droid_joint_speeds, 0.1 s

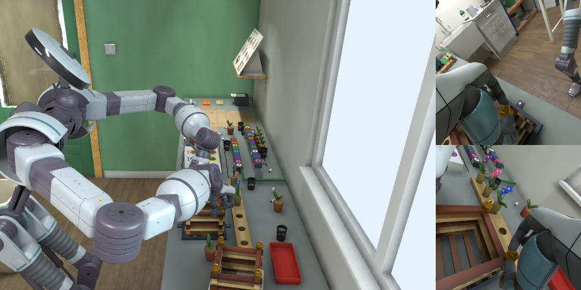R joints 110 48 -94 113 65 -50 29, 699 -71 118, -1 0 -100, 73 69 -1, 7, tips 24 39 133, 26 77 135, 9 56 79. L joints 108 46 -92 110 114 -64 -64, 570 61 117, 1 -1 -100, 49 87 0, 7, tips 25 -39 133, 26 -77 135, 9 -56 78. Torso joints 442. Base. Camera 602 -1278 976, 5 91 -42, 100 -4 3

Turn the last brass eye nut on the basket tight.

[-0.52, -0.17, 0.59, 0.24, -0.95, -1.21, 1.64, 1.00, 0.000, -0.010, 0.006, 0.000, 0.000, 0.000, 0.000, 0.000, 0.000, 0.03, -0.43, -0.01, -0.37, 0.23, -1.00, -1.37, 1.00, 0.000, 0.000, 0.000, 0.000, 0.000, 0.000, 0.000, 0.000, 0.000, 0.001, 0.000, 0.000, 0.00]
